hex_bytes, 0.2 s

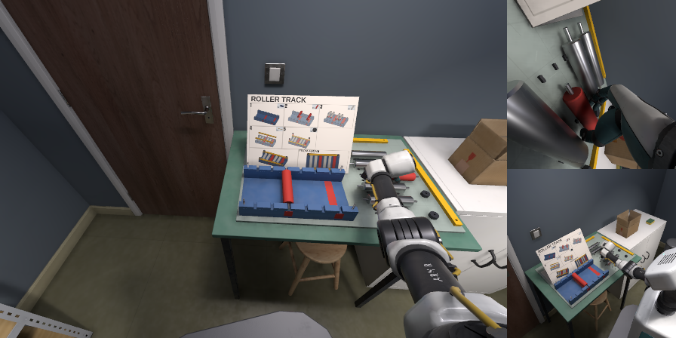R 557 616 583, 59 81 1, 5 -5 100, 46, tips 15 16 124, 23 77 125, 6 77 125, -10 40 66, -21 39 60. Base. Camera 653, 0 71 71, 100 0 0

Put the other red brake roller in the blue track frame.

8107FA80680080080084C800800800800800800800800800800800800800800800800800800
